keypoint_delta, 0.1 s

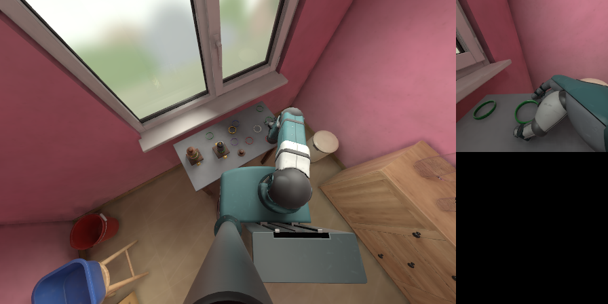R 325 1011 657, -34 57 75, 91 0 42, 47, tips 16 4 125, 15 89 126, 6 44 74. Camera 1023, 0 93 36, 100 0 0

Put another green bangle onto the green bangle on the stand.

R500500500506500502495500497t499505500i500496500m500500500
